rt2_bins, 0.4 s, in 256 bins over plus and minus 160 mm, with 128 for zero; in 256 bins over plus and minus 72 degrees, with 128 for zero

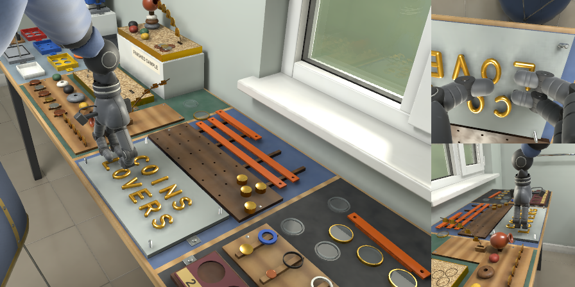R 422 155 24, 6 -9 -99, -57 82 -11, 24, tips 0 -24 158, 15 23 159, -15 22 159. Base. Camera 596 -680 623, 6 83 -55, 100 -6 2

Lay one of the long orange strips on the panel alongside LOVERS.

0 190 143 141 129 133 169 216 128 127 129 128 128 129 128 128 128 128 128 128
